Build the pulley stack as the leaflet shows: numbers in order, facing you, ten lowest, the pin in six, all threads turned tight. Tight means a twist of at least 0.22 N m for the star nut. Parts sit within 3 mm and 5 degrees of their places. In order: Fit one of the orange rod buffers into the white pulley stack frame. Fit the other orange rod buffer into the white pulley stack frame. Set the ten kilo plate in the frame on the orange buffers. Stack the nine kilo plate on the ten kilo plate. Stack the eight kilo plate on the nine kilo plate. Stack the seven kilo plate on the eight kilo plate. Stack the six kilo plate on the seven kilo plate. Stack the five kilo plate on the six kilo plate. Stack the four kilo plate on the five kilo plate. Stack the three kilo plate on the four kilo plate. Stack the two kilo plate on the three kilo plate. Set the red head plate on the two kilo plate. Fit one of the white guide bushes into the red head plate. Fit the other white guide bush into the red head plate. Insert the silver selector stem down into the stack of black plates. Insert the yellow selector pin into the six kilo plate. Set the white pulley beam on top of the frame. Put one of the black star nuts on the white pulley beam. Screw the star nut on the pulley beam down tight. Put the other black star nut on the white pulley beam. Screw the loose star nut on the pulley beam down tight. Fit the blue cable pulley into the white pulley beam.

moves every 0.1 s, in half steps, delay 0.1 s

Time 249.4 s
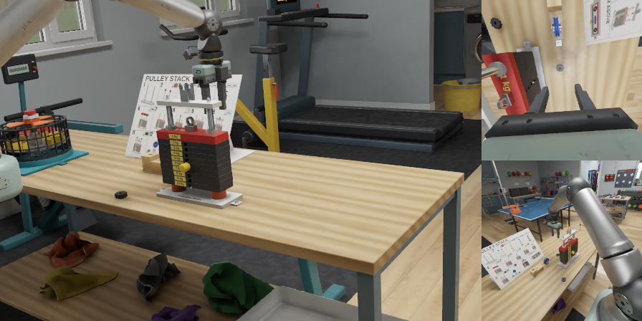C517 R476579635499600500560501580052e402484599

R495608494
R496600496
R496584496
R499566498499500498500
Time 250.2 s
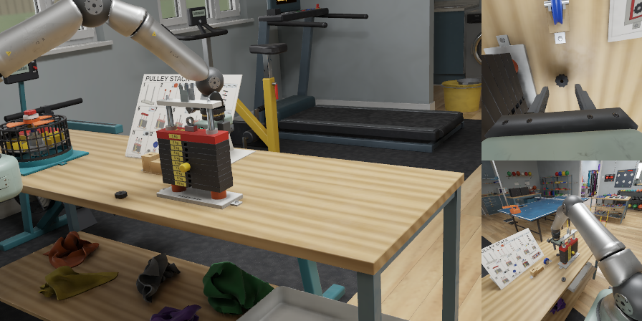C517 R474614634500600500560500580052e410499603

hold
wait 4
R500518500500506500500
R500536500500510500500
R498546501501510502500
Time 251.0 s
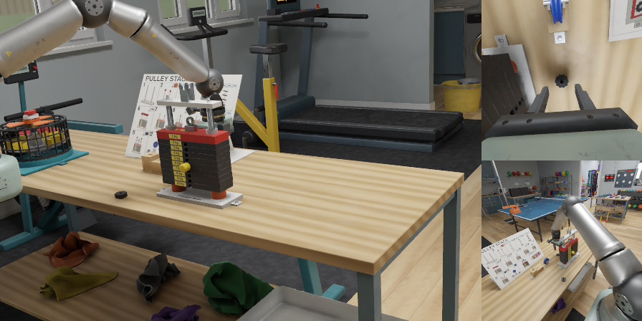C517 R474615634500600500562500579052e410500604

R499546503501508502500
R500538500
R500526500
R500512500
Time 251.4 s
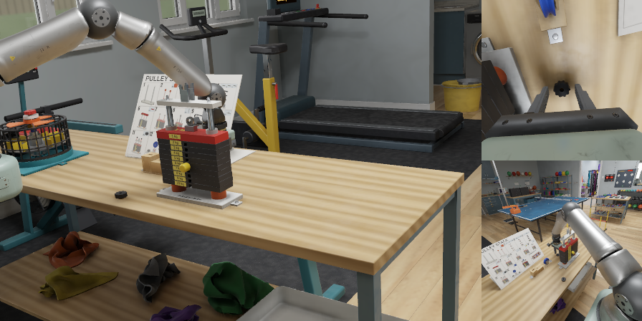C517 R474625634499600500566500575052e413507605

R500504500
hold
hold
R500500500500500500460
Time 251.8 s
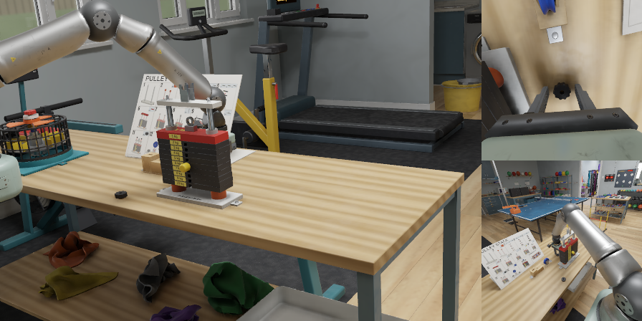C517 R474627634500600500566500575052e413508605

R500500500500500500460
R500500500500500500460
R500500500500500500490
R500498500500500500490
R500484500500500500490e499488494
